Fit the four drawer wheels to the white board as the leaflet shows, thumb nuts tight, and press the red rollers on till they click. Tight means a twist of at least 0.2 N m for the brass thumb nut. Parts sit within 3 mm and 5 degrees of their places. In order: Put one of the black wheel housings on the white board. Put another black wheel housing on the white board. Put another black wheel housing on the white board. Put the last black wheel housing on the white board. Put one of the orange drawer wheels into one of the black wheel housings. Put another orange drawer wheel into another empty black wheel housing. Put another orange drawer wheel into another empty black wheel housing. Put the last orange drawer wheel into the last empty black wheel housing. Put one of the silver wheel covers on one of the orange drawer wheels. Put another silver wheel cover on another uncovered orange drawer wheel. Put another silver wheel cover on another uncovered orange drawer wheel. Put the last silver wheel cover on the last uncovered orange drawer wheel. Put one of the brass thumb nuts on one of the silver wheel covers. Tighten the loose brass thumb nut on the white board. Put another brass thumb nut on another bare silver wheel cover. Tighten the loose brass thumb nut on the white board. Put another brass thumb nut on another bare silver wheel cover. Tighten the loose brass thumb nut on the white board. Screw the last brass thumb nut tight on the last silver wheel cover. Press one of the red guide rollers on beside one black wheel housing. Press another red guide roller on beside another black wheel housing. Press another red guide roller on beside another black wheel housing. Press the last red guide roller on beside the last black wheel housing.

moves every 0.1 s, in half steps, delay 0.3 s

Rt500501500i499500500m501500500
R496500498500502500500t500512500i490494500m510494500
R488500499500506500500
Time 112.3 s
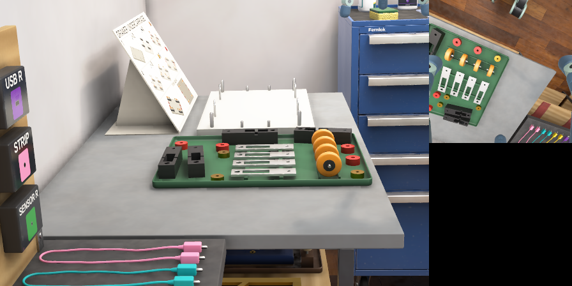C517 R579539583501600500482500402142t500418647i571541647m429541647e664467593

R476500497500512500500t500511499i491495499m509495499
R463500496500520500500t500507499i491495499m509495499
R453500495500526500500t500506500i490495500m510495500
R447500494500528500500t500505500i490494500m510494500
R445500492500530500500t500505500i489494500m511494500
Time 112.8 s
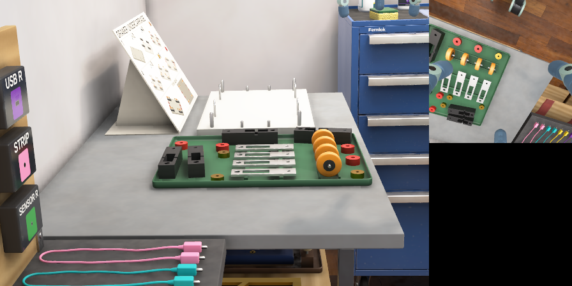C517 R575539583501600500475500403122t500431647i560534647m440534647e662468593

R445502492500530502500t500507500i490494500m510494500
R445502492498530502500t500508500i490494500m510494500
R445500494498530502500t500509500i490494500m510494500
R445508494500530500500t500509500i490494500m510494500
R445522494500530500500t500509500i491495500m509495500
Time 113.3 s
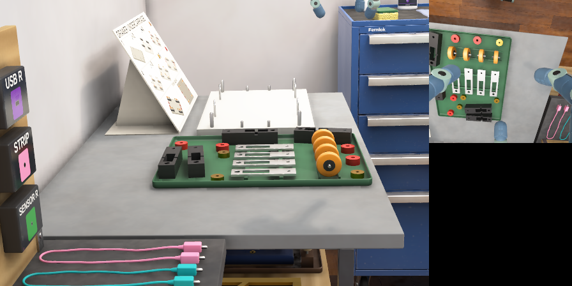C517 R561539581501600500450501413092t500441647i544526647m456526647e648470591

R445538492500530502500t500510500i496497500m504497500
R445554492500530502500t500512500i496498500m504498500
R445562492500528500500t500504500i499499500m501499500
R443564494500530500500t500502500i493496499m507496499
R443564494500530502500t500505500i499499500m501499500
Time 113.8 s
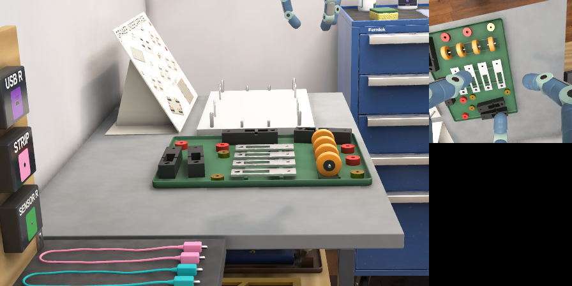C517 R546545579501600500427500431064t500455647i533519647m467519647e633476589

R445564494500530502500t500504499i497498499m503498499
R445562492498530502500t500508499i494496498m506496498
R443564492498530502500t500502500i502501500m498501500
R445564494500530502500i503502501m497502501
R445564494500530502500
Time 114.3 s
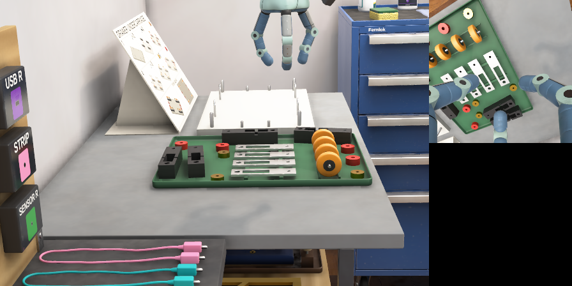C517 R531562577501600500411501454053t500463646i529516646m471516646e617486587

R445564492500530502500
R443564492500530500500
R445564492500530500500
R447564494500530502500
R453562495500526502500
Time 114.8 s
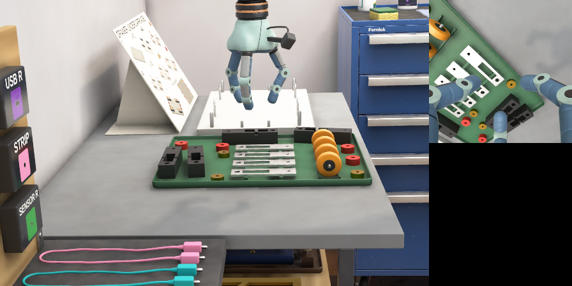C517 R515580575501600500402501482054t500465646i530517647m470517647e602500585

R463558496500520502500
R476544497500512502500
R488524497500506502500
R496510498
hold
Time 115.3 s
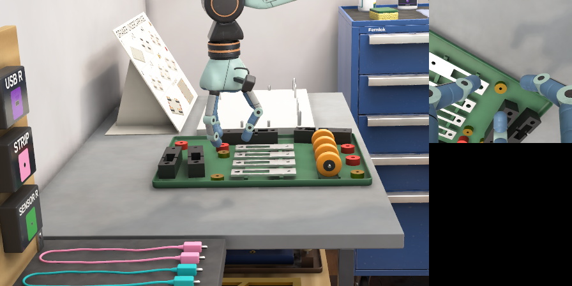C517 R503597574501600500400501505054t500465646i530517647m470517647e589521583

hold
hold
B504498500
B514493500
B528486500
B541479500
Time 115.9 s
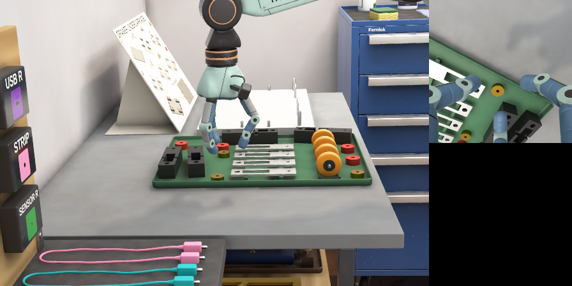C517 R502599574500600500400500507054t500465646i530517647m470517647e588523582

B548475500
B550475500
B548476500
B542479500
B531484500
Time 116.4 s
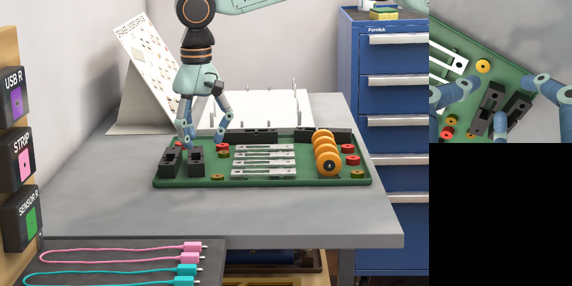C517 R487599585500600500400500507054t500465646i530517647m470517647e573523593

B517491500
hold
R504498498500500500500
R502498498
hold
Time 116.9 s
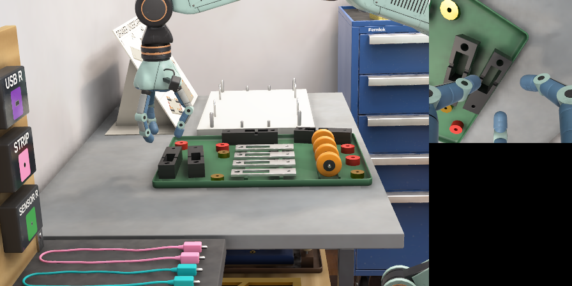C517 R469599599500600500400500507054t500465646i530517647m470517647e555523607

hold
hold
hold
R500506500
R500512502
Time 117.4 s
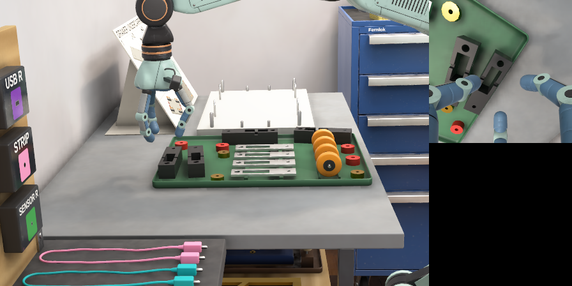C517 R470599598500600500400500507054t500465646i530517647m470517647e556524607

R503520508
R503524514
R503526510
R500528504
R500528500
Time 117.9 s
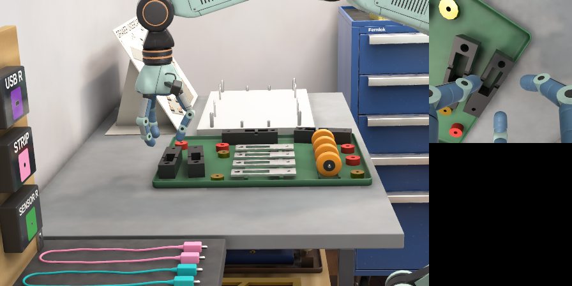C517 R470602599500600500400500507054t500465646i530517647m470517647e556524607

R500528500
R500526500
R500526500
R500526500
R500524500
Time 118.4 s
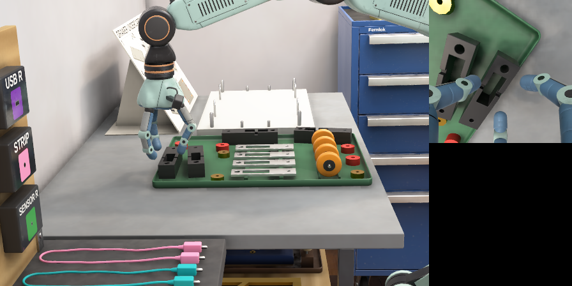C517 R471609600500600500400500507054t500465646i530517647m470517647e555526608

R500516500
R500508500
hold
Rt500504500i496498500m504498500
hold
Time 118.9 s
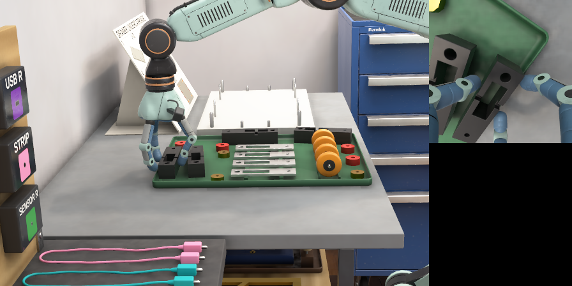C517 R471615600500600500400500507054t500465646i530517647m470517647e554528608

Rt500504500i496497500m504498500
Rt500501499i498499499m502499499
Rt500504499i494496498m506496498
Rt500506498i492495497m507495497
Rm506496498
Rt500508498m505496498
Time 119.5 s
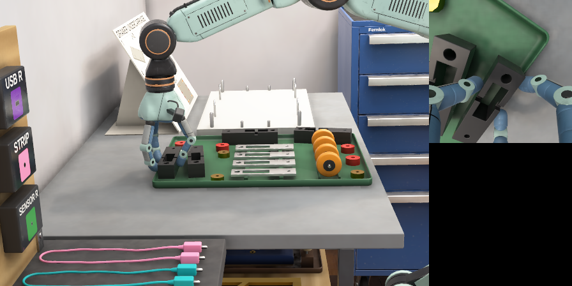C517 R471615600500600500400500507047t500468646i527516646m473516646e554528608

Ri497496499m504496499
hold
Rt500507498i496496498m505496498
R500498500
R500490500
R500478502
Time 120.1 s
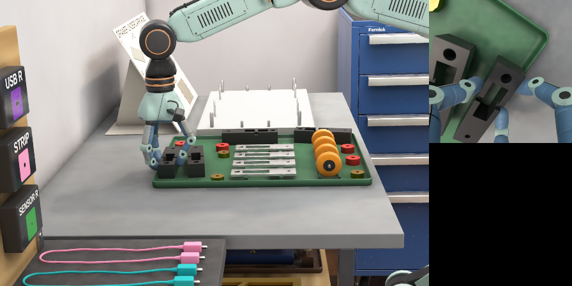C517 R471615600500600500400500507041t500469646i523515645m477515646e554528608

R504464516
R510452535
R517448565
R523450588
R527452606
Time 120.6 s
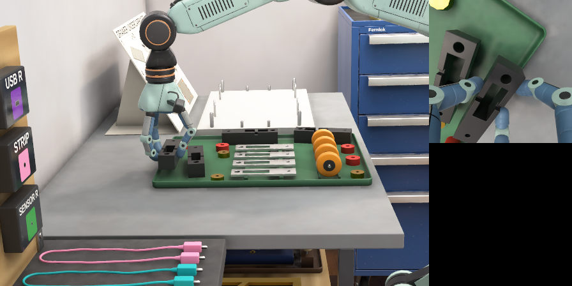C517 R471609602500600500400500506040t500469646i522515645m478515645e555526608

R530456615
R531470621
R531484619
R531494619
R531498621502500500500
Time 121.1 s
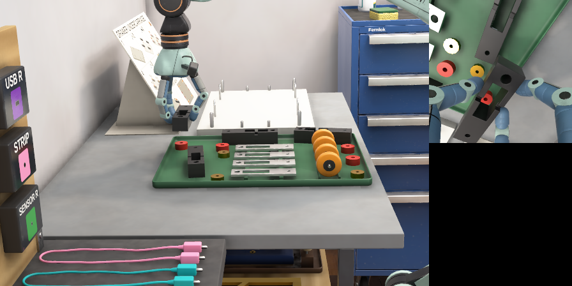C517 R478597629500600499400500507040t500469646i522515645m478515645e561512620

R531500619
R531500619
R530500617
R530500609
R526500592
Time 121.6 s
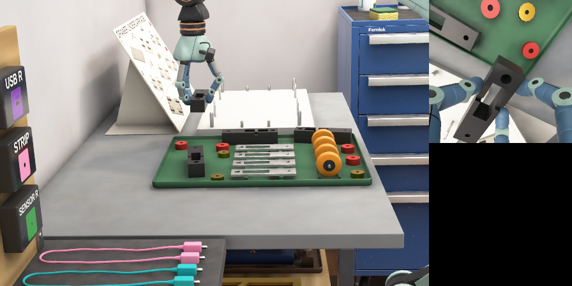C517 R487595661500600500400500506040t500469646i522515645m479515645e566509634

R517502571
R510508541
R504514518
R500510504
R500504500
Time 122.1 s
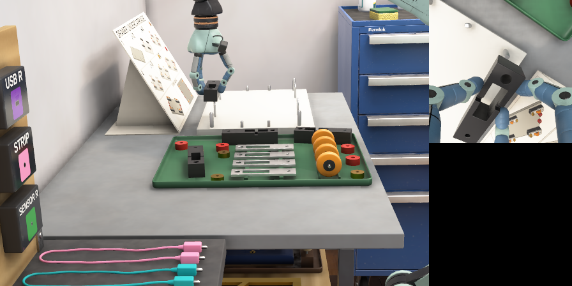C517 R493596686500600500400500507040t500469646i522515645m479515645e568512646

hold
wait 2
R500500496
R499502490
R499502488502502500500
R499502488
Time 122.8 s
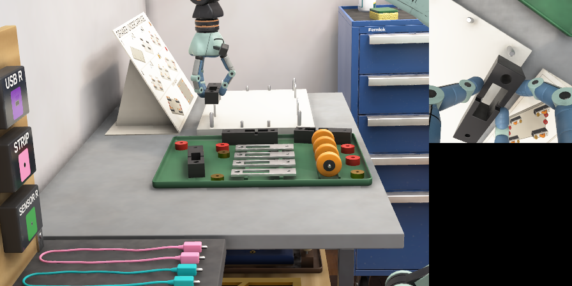C517 R494598687500600500400500507040t500469646i522515645m479515645e568513648

R499502490
R499502490
R499502490
R499506492
R500508496
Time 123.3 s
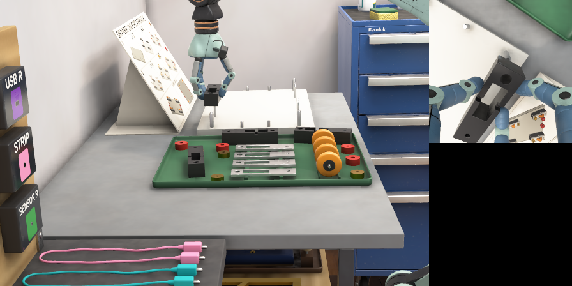C517 R493598684500600501400500507040t500469646i522515645m479515645e568512646

R500510498
R500512500
R500512500
R500512500
R500510500
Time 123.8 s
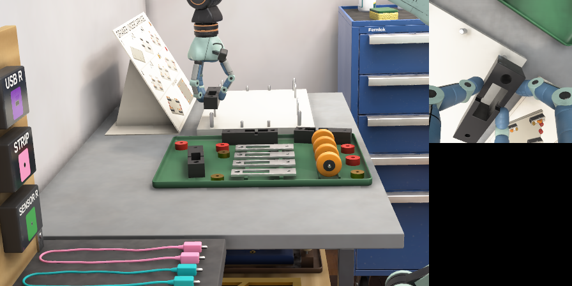C517 R493600682500600501400500507040t500469646i522515645m479515645e568512645

R500510500
R500510500
R500512500
R500512500
R500510500
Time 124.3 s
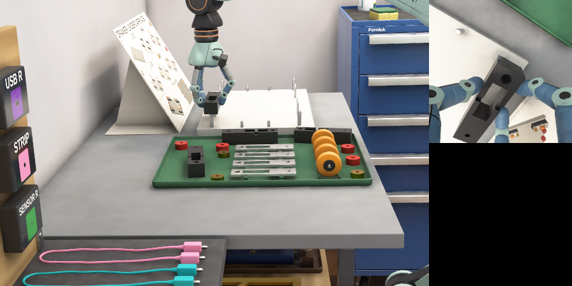C517 R493603683500600501400500507040t500469646i522515645m479515645e567513646

R500510500
R500512500
R500512500
R500510500
R500510500
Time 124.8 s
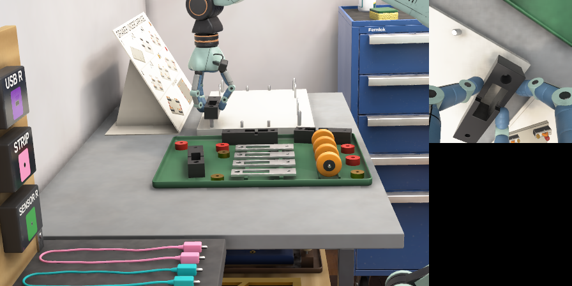C517 R493606683500600501400500507040t500469646i522515645m479515645e567514646

R500512500
R500512500
R500510500
R500510500
R500508500
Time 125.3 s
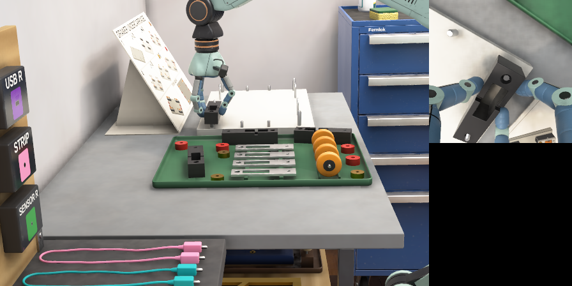C517 R493609683500600501400500507040t500469646i522515645m479515645e566516646

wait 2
Rt500504499i498497499m502497499
Rt500501500i499499500m500499500
Rt500498500i501501500m499501500
Rt500496500i503502500m497502500
Rt500496500i504502500m496502500
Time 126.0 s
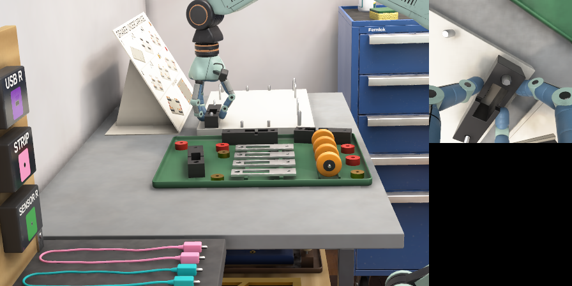C517 R493612683500600501400500507040t500469646i522515645m479515645e566517646

Rm497501500
Rt500499500i504501501m496501501
Ri504501501m495501501
R499496494i504501501m495501501
R498480480i504500501
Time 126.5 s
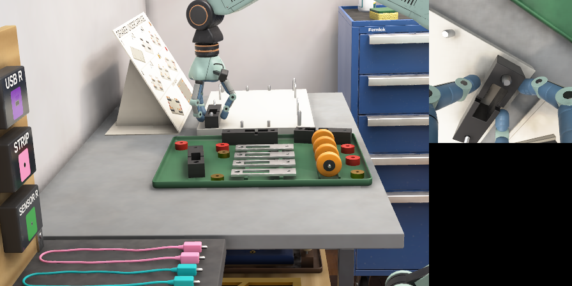C517 R493612683500600501400500507049t500464646i525517645m475517645e566517646

R495462456t500499501i504501501m497501501
R494444426500498500500t500499500
R492442400500496500500
R487460379498494500500m499500500
R486482369498494498500
